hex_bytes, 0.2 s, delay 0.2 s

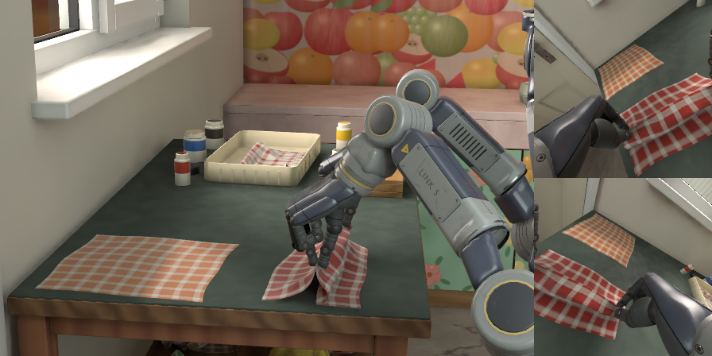R 121 438 1372, -2 99 -13, -96 2 28, 0, tips 15 38 125, 18 52 126, 6 45 63, -10 43 56, -22 41 51. L 72 437 1184, 5 99 12, 98 -2 -21, 0, tips 15 -39 126, 16 -52 126, 6 -45 62, -10 -43 56, -22 -42 51. Base. Camera 1278, 0 26 97, 100 0 0

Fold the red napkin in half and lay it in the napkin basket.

8058017DC800800800FF78008008008008008008008008008008008008008008008018017D6800800800FFF800800800800800800800800800800800800800800800800800800
